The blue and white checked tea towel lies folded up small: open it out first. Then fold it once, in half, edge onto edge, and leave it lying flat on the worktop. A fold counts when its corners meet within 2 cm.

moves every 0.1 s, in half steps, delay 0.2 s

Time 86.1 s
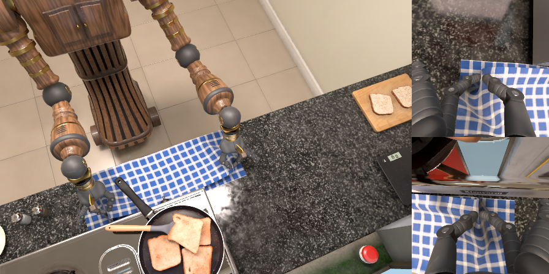C568 R428795296527586457413503451001t500487645i523600631m500505647r477596635e378768398 L547796341516586452407497463001t500513645i523401633m500494647r477403634e499764446

R450480591489490480500 L461482602481482490500
R456476599486490483500 L457476603481480490500
R460472598486492485500 L458470599484480492500t500499500i500495495m500496500r500494495
R461468592487494489500 L460466590485480491500
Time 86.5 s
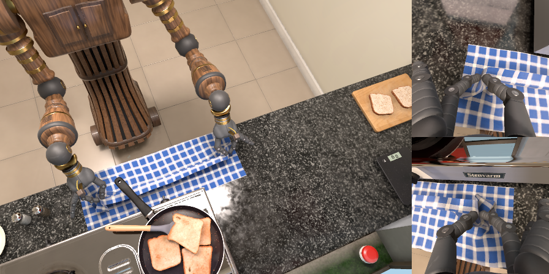C568 R419793309540580455417511446001t500487645i523600631m500505647r477596635e368776411 L542794358526580446411498454000t500512645i523402634m500494647r477403634e498771467

R464470579489496490500 L465470575489482490500
R480484544495498495500 L479484542495490495500
hold
L503502497
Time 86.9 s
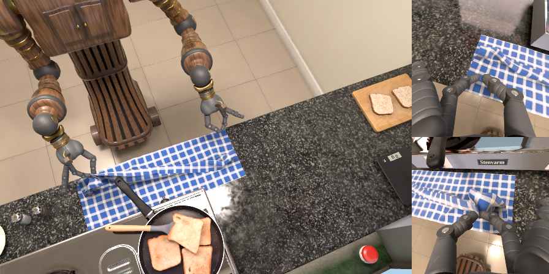C568 R411786330549571449420512441001t500487645i523600631m500505647r477596635e357780433 L533787378540571443419498442003t500512645i523402633m500491647r477398630e496771492

R503502495
hold
R499496504 L499496504
L499496504
